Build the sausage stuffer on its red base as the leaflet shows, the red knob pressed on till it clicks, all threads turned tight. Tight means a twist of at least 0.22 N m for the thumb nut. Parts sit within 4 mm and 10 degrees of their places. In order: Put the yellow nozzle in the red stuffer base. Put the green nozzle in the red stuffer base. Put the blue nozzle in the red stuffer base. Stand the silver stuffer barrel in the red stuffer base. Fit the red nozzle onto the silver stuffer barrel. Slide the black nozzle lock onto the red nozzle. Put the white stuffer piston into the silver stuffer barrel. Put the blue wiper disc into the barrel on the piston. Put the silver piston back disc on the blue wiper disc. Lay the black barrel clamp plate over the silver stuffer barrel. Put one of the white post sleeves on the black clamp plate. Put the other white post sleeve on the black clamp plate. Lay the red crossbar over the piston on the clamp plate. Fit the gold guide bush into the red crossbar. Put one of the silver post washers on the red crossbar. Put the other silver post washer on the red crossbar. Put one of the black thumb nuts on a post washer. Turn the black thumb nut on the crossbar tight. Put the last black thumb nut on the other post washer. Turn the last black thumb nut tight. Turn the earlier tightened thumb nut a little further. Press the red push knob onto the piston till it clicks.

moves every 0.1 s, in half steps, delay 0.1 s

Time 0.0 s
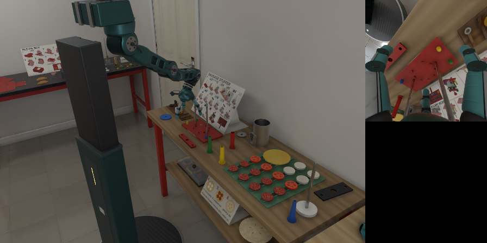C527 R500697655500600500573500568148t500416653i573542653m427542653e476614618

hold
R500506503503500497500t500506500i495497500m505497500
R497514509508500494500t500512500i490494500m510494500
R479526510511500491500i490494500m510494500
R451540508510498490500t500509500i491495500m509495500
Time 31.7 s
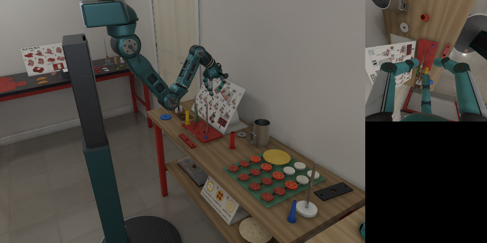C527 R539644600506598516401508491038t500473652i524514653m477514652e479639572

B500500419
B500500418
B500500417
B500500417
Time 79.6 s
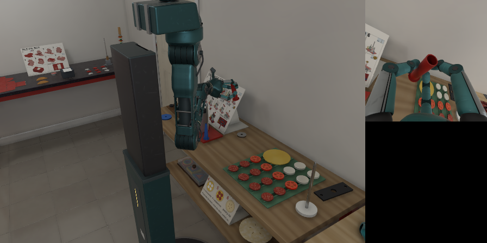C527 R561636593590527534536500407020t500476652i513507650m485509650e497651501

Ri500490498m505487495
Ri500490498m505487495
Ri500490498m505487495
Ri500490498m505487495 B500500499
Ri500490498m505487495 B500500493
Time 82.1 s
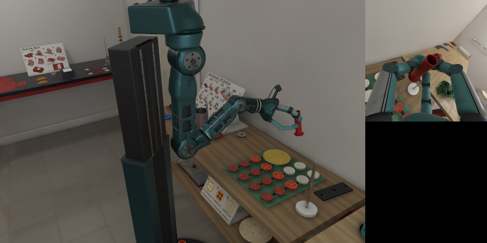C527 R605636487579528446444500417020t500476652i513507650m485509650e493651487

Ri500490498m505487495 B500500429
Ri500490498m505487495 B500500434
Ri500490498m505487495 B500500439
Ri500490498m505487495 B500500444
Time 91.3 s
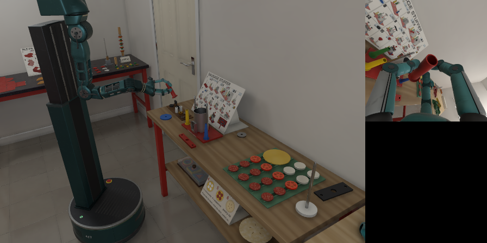C527 R477659658599503513511427433020t500476652i513507650m485509650e356651651

R509528474454468493500i500490498m505487495
R509526474452468493500i500490498m505487495
R509526474453468495500i500490498m505487495
R509526474455468494500i500490498m505487495
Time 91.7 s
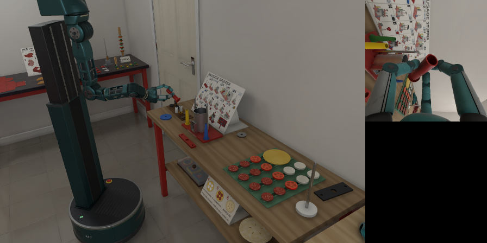C527 R479665653593507535520408467020t500476652i513507650m485509650e365651649

R511524474455466494500i500490498m505487495
R511524474452466493500i500490498m505487495
R511524474452468493500i500490498m505487495
R512524476455468494500i500490498m505487495
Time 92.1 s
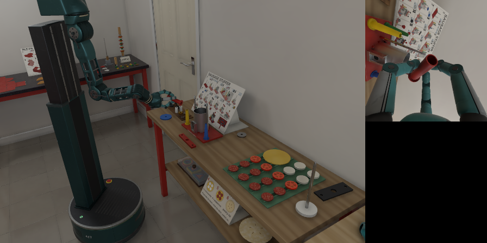C527 R481670648584517552519402501020t500476652i513507650m485509650e375650644

R512524476455468494500i500490498m505487495
R512524476454468493500i500490498m505487495
R512524478452468493500i500490498m505487495
R514524477452468493500i500490498m505487495
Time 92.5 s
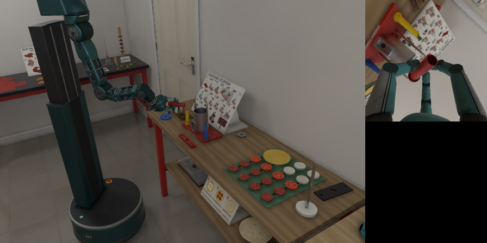C527 R483677642569536563507410543020t500476652i513507650m485509650e384648640

R517524478455468494500i500490498m505487495
R519526478455468494500i500490498m505487495
R521528479452468493500i500490498m505487495
R522530481454468493500i500490498m505487495
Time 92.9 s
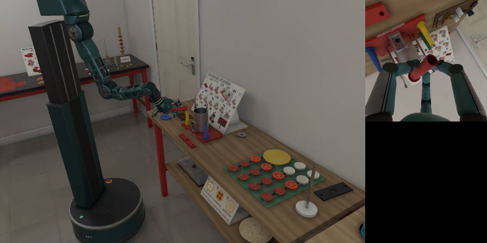C527 R486683638556553563491428569020t500476652i513507650m485509650e392646638

R523532485454468493500i500490498m505487495
R525534486454468493500i500490498m505487495
R526538490455468494500i500490498m505487495
R526542495458472493500i500490498m505487495
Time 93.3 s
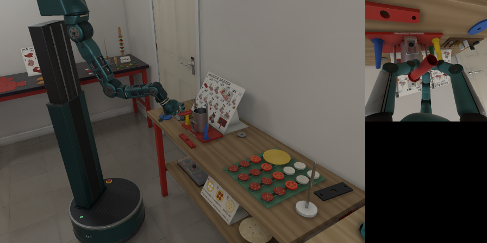C527 R492692635542574553466459585020t500476652i513507650m485509650e398643638

R520542498465476494500i500490498m505487495
R511536501476484497500i500490498m505487495
R504528501485492498500i500490498m505487495
R500520500493496498500i500490498m505487495
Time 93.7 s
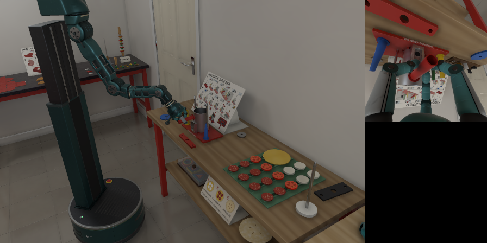C527 R494699634539581545456473586020t500476652i513507650m485509650e401642640

R500512500i500490498m505487495
R499506498i500490498m505487495
R500502500i500490498m505487495
R500500500i500490498m505487495
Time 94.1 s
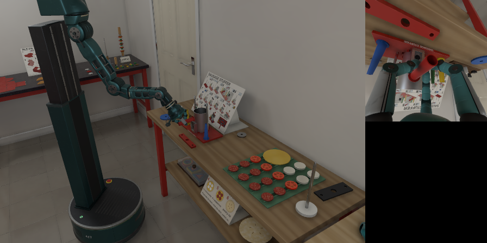C527 R494701634539581545455474585020t500476652i513507650m485509650e401642640

Ri500490498m505487495
Ri500490498m505487495
Ri500490498m505487495
Ri500490498m505487495
Ri500490498m505487495
Ri500490498m505487495
Ri500490498m505487495
Ri500490498m505487495
R500500500499500502500i500490498m505487495
R500498500495498506500i500490498m505487495
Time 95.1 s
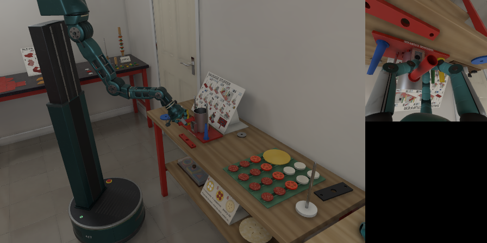C527 R494701634538581544455474586020t500476652i513507650m485509650e401642640

R501498502496496507500i500490498m505487495
R501498502496496507500i500490498m505487495
R501498502496498507500i500490498m505487495
R501498502496498509500i500490498m505487495
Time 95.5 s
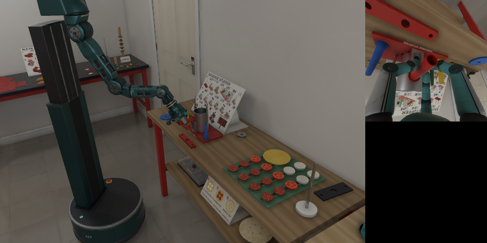C527 R494701634533584543455474585020t500476652i513507650m485509650e403641640

R501502502i500490498m505487495
R500508500499500502500i500490498m505487495
R500512500498500501500i500490498m505487495
R500510500i500490498m505487495
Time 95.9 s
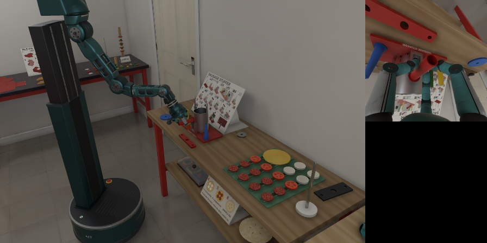C527 R494702635530586542455474585020t500476652i513507650m485509650e405640640

R500510500i500490498m505487495
R500510500i500490498m505487495
R500510500i500490498m505487495
R500510500i500490498m505487495
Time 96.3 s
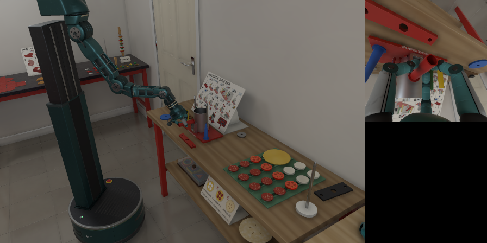C527 R494705635530586541455474585020t500476652i513507650m485509650e406640640

R500512500i500490498m505487495
R500512500i500490498m505487495
R500510500i500490498m505487495
R500510500i500490498m505487495
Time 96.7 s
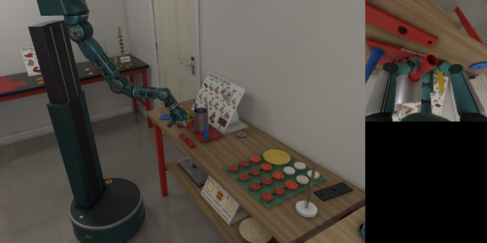C527 R494707635530586541455475585020t500476652i513507650m485509650e406639640

R499510498i500490498m505487495
R498512499i500490498m505487495
R500510500i500490498m505487495
R500510500i500490498m505487495
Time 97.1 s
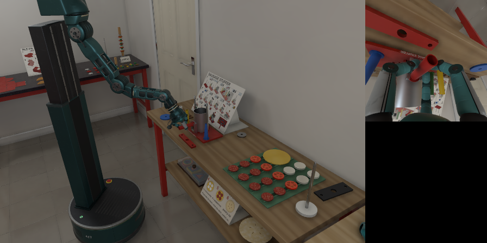C527 R494710635530586541455474586020t500476652i513507650m485509650e407639640

R500510500i500490498m505487495
R500512500i500490498m505487495
R498512501i500490498m505487495
R500510500i500490498m505487495
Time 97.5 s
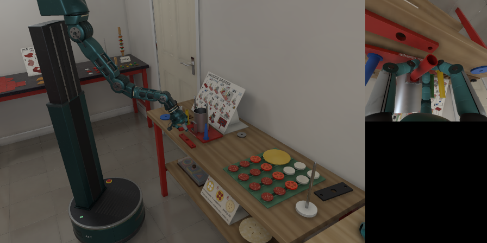C527 R494712635530586541455474586020t500476652i513507650m485509650e407639640

R500510500i500490498m505487495
R500510500i500490498m505487495
R500510500i500490498m505487495
R500510500i500490498m505487495
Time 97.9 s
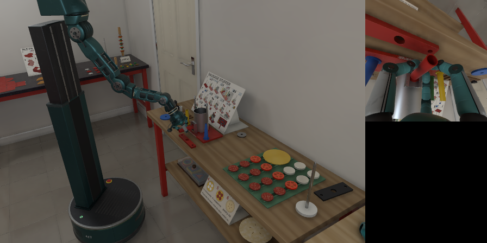C527 R494715635530586541455474585020t500476652i513507650m485509650e408638639

Ri500490498m505487495
R500502500i500490498m505487495
Ri500490498m505487495
Ri500490498m505487495
Rt500515493i500493498m505490496
Rt500507497i500496499m502495498
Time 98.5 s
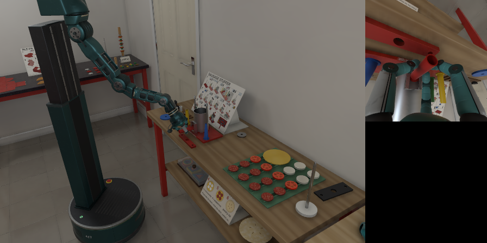C527 R494715635530586541455475586021t500476652i513507650m485509650e409638639

Rt500499500i501500500m499500500
Rt500499500
Rt500499500i502501500m498501500
Rt500499499i503501500m498501500
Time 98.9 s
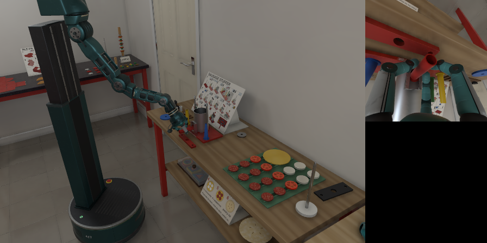C527 R494715635530586541455475586024t500473652i514508650m484509650e409638639

Rt500497499i505503500m495503500
Rt500490500i513508502m487507501
Rt500491501i513507502m489507502
Rt500495501i510506502
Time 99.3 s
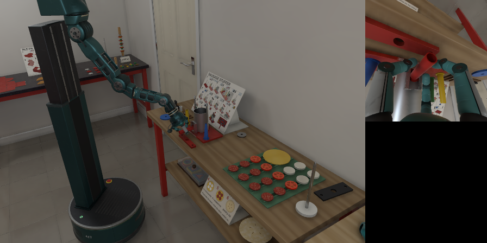C527 R494715635530586541455475586045t500465652i524514651m474515651e409638639

Rt500501500
Rt500502500i503502500
Ri502501500
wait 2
R496490495
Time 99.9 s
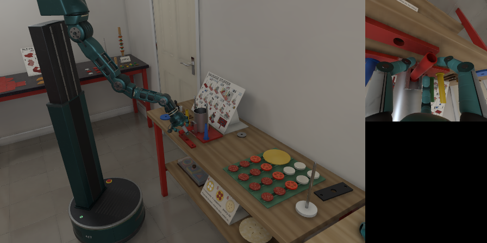C527 R494715635530586541455475586051t500466652i529517652m471517652e409638639

R490474488
R488458487
R486446489500498500500
R490434509498494501500
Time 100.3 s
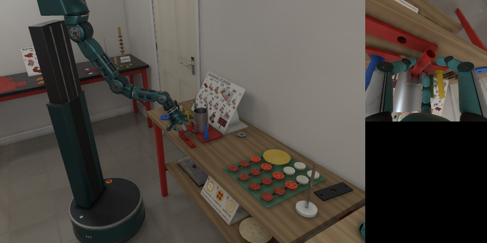C527 R492707632530586541455475585051t500466652i530517652m471517652e404641639

R495424535497492503500
R503418553495490504500
R505420561495488504500
R504422565493486506500
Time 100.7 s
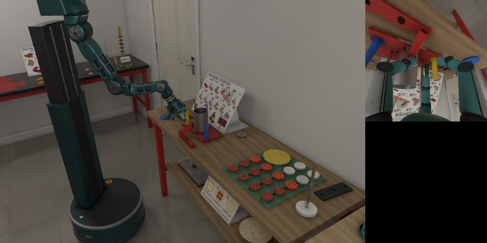C527 R492689642526588540449477583051t500466652i530517652m471517652e403642643

R506422569493484506500
R508426571493484504500
R507428573493484504500
R507428573492484507500
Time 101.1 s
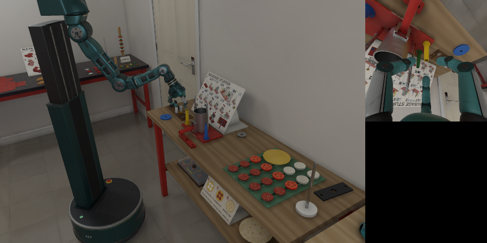C527 R493673657518591537441480578051t500466652i530517652m471517652e409638650

R507430575492482507500
R505432576493482506500
R506432577493484504500
R506432577491484505500
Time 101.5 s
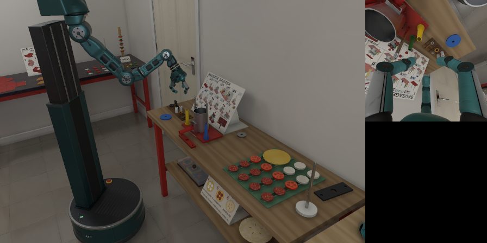C527 R494658674510594532432483571051t500466652i530517652m471517652e418631658

R504434578492484507500
R504436580493484506500
R506436579493484504500
R506436577493486504500
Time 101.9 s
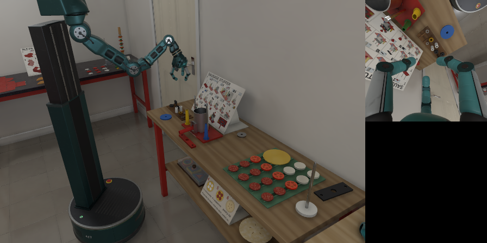C527 R495643691502596527424484563051t500466652i530517652m471517652e427620670

R504436578495488504500
R504440570496490501500
R502448558496492501500
R502460543
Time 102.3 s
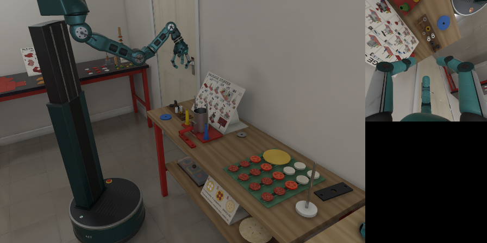C527 R496630707498597523420485558051t500466652i530517652m471517652e432607680

R500472529498498501500
R500486515
hold
hold
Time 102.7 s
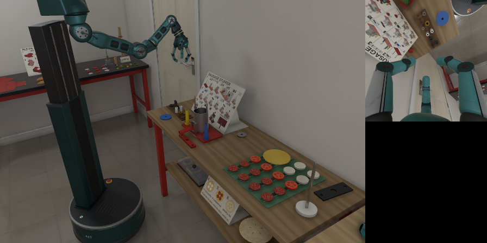C527 R496627711498597522419485557051t500466652i530517652m471517652e433603683

hold
R500502500
R500508500e501510498
R500518500e502518499
R499526498e502526499
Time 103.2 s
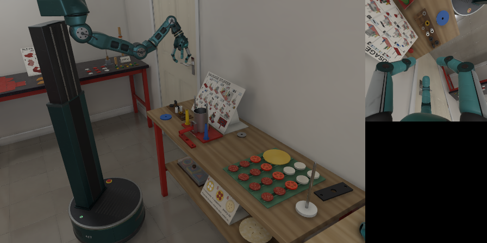C527 R496629711498597522419485557051t500466652i530517652m471517652e433605683

R502532499e502534499
R500540500e502540499
R500546500e499544498
R500550500e497546497
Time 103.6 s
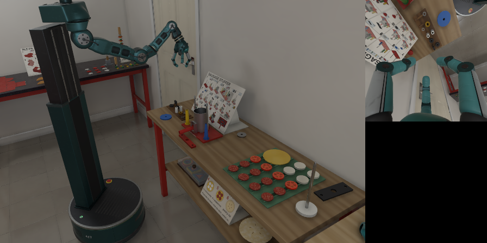C527 R496638711498597522419485557051t500466652i530517652m471517652e433614683

R500548500e498544499
R500542500e499542498
R499540498e500540500
R499538498e502538499
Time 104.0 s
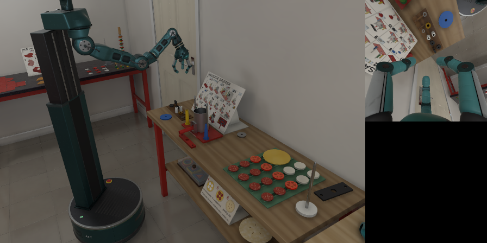C527 R496649711498597522419485557051t500466652i530517652m471517652e432623683

R500538500e500538500
R500538500e500538500
R498536501e500538500
R500536500e502538499
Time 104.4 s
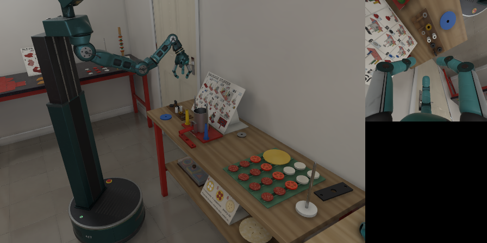C527 R496656711498597522419485557051t500466652i530517652m471517652e432632683

R500540500e502540499
R500544500e499542498
R500538500e500538500
R500538500e500538500
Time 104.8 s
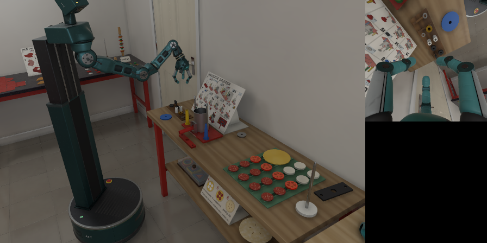C527 R496666711498597522419485557051t500466652i530517652m471517652e432641683

R500538500e500540500
R500542500e499542498
R500540500e500540500
R499538498e502538499
